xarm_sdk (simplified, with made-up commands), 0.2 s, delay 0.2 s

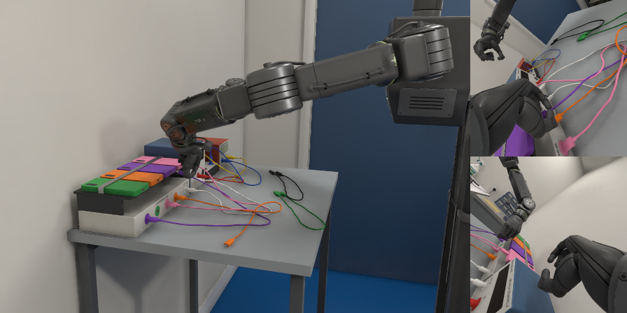R 665 -123 1029, 33 54 -77, 17 77 61, 7, tips 15 26 90, 15 53 92, 6 36 62, -9 34 55, -18 33 50. L 608 111 913, 17 -4 -98, 1 100 -4, 0, tips 14 -31 90, 16 -45 92, 5 -37 56, -8 -35 50, -18 -34 46. Base. Camera 178 1184 1255, 27 -93 -24, -96 -28 1
right.set_servo_cartesian([665.0, -122.6, 1029.0, 141.5, 9.4, 159.9])
right.set_gripper_position(69)
right.move_thumb(14.7, 25.6, 90.4)
right.move_index(14.7, 53.0, 91.8)
right.move_middle(5.6, 36.4, 62.3)
right.move_ring(-8.5, 34.1, 55.2)
right.move_little(-18.3, 33.2, 49.6)
left.set_servo_cartesian([607.9, 110.7, 912.7, -177.7, 10.0, 179.6])
left.set_gripper_position(0)
left.move_thumb(14.3, -31.4, 90.4)
left.move_index(15.6, -45.0, 92.2)
left.move_middle(5.3, -37.4, 56.4)
left.move_ring(-8.4, -34.9, 50.4)
left.move_little(-17.8, -34.2, 45.6)
base.move(0.0, 0.0, 0.0)

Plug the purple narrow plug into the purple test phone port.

right.set_servo_cartesian([664.7, -122.5, 1029.2, 141.4, 9.4, 159.9])
right.move_thumb(14.4, 25.8, 90.9)
right.move_index(14.5, 53.6, 92.1)
right.move_middle(5.6, 36.5, 62.0)
right.move_ring(-8.5, 34.1, 55.3)
right.move_little(-18.2, 33.2, 49.3)
left.set_servo_cartesian([610.8, 109.9, 912.9, -177.8, 10.1, 179.7])
left.move_thumb(14.6, -33.5, 89.2)
left.move_index(16.1, -42.1, 90.8)
left.move_middle(5.3, -36.9, 55.9)
left.move_ring(-8.9, -35.3, 49.7)
left.move_little(-17.8, -34.2, 45.0)
base.move(0.0, 0.1, 0.0)
